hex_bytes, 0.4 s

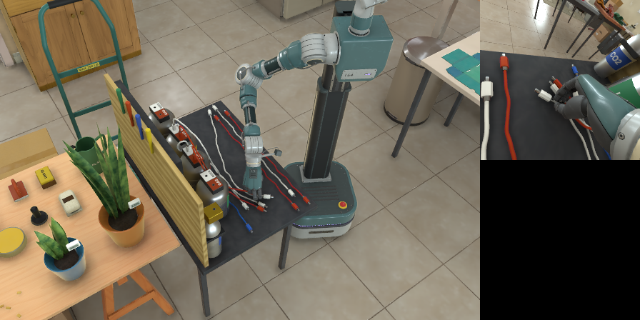R 91 1607 1147, 12 99 -1, -11 1 -99, 1, tips 15 45 123, 23 61 125, 6 60 124, -10 42 56, -22 41 51. Base. Camera 2334, 1 77 64, 100 -1 0

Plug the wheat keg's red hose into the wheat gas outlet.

800800800800800800FE88008008008008008008008008008058167F6800800800800800800
